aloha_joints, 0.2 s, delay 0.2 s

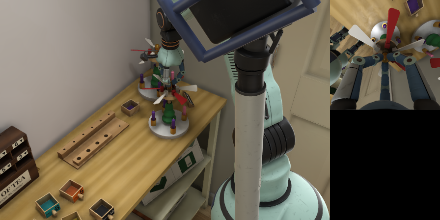R joints 28 16 108 5 49 44, 392 -208 993, -1 0 -100, 27 -96 -1, 10, tips 0 -12 145, 12 6 145, -11 7 145. Torso joints 271. Base. Camera -197 725 1815, 41 -63 -65, -83 -55 1
[0.484, 0.286, 1.877, 0.088, 0.863, 0.761, 0.07, 0.000, -0.012, 0.145, 0.012, 0.006, 0.145, -0.011, 0.007, 0.145, 0.271, 0.000, 0.000, 0.000]

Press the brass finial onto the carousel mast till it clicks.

[0.485, 0.280, 1.874, 0.086, 0.875, 0.763, 0.00, 0.000, -0.005, 0.141, 0.002, 0.001, 0.140, -0.002, 0.002, 0.139, 0.271, 0.000, 0.000, 0.000]
